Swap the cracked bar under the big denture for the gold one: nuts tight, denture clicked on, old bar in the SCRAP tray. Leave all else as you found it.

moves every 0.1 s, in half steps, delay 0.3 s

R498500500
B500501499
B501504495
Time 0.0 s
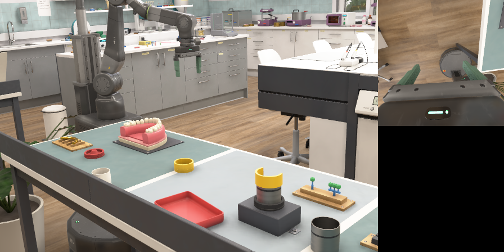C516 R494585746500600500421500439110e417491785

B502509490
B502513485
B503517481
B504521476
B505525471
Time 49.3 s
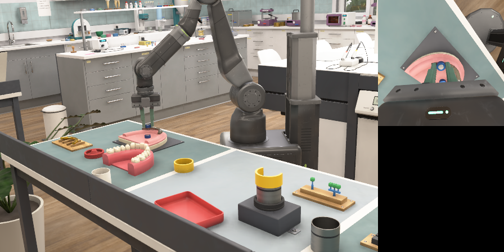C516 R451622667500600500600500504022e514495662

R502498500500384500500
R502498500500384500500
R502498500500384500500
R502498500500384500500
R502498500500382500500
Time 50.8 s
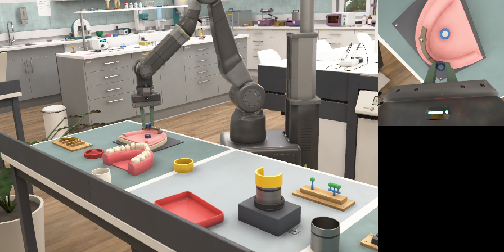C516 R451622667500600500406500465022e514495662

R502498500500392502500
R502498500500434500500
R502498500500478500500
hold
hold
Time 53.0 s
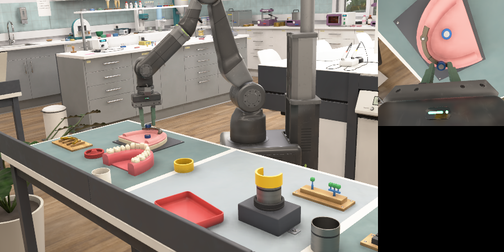C516 R451621667500600500402500482032e514495662

R502498500500616500500
R502498499500616500500
R500498498500616500500
R500500500500618500500
R501500502500618500500
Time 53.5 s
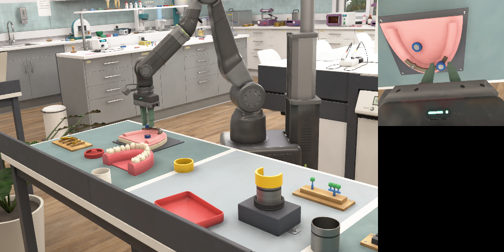C516 R451621667500600500441500581032e514495662

R502500500500616500500
R502498500500616500500
R502498500500616502500
R502500500500616502500
R502500500498616500500
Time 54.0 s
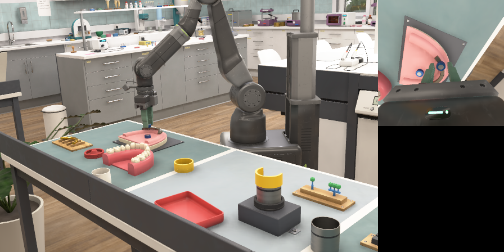C516 R451622667500600500547500588032e514495662

R500498500498616500500
R500498500500590500467
R502500500500542500500
hold
hold
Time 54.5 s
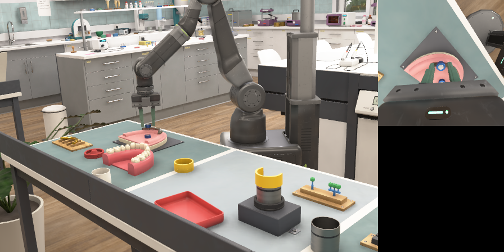C516 R451621667500600499600500496032e514495662

hold
hold
R502498500500474500500
R502498500500426500500
R502498500500394500500
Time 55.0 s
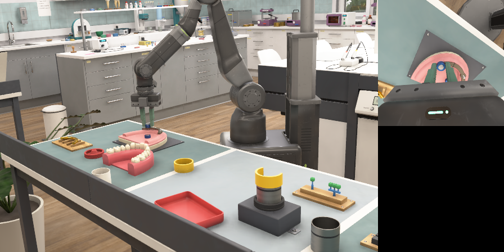C516 R451622667500600499598500478022e514495662

R502498500500386500500
R502498500500384502500
R502498500500382502500
R502498500500384502500
R502498500500384502500
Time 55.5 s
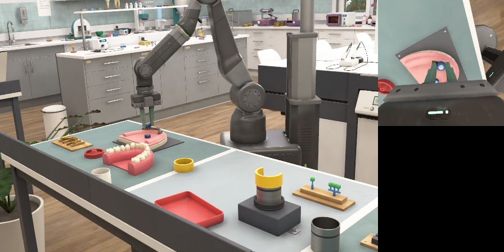C516 R451622667500600500593500536022e514495662

R502498500500384502500
R502498500500384500500
R502498500500384500500
R502498500500384500500
R502498500500382500500
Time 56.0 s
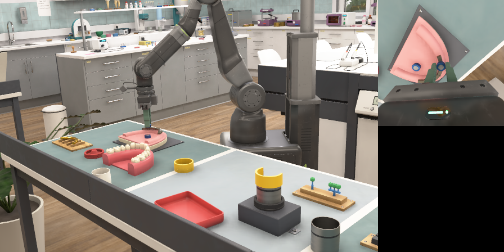C516 R451622667500600500508500600022e514495662

R502498500500382500500
R502498500500384502500
R502498500500384502500
R502498500500384500500
R502498500500384500500
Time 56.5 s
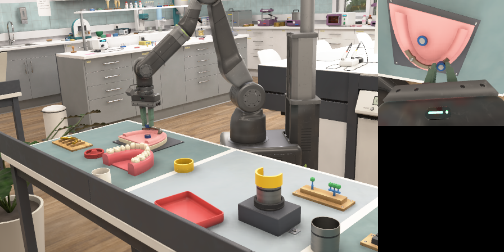C516 R451621666500600500409500541022e514495662

R502498500500384500500
R502498500500384502500
R502498500500384502500
R502498500500384500500
R502498500500410502500
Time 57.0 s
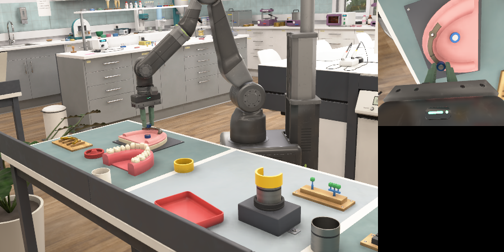C516 R451621667500600500423500436022e514495662

R502498500500456502500
hold
hold
R502498500500502500510
hold
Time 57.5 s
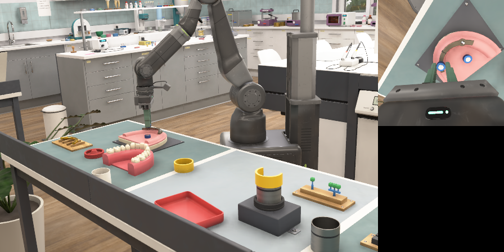C516 R451621667500600500498500400022e514495662

hold
hold
R500498500500508500500
R500498500500548500500
R502500500500592500500
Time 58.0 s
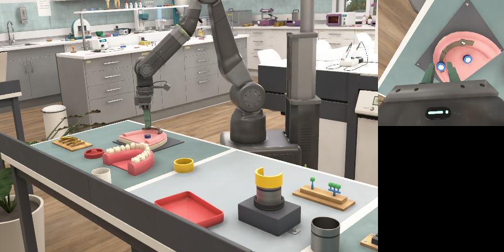C516 R451621667500600500498500400032e514495662

R502500500500612500500
R502498500500616500500
R502498500500618500500
R502500500500618500500
R502500500500616500500
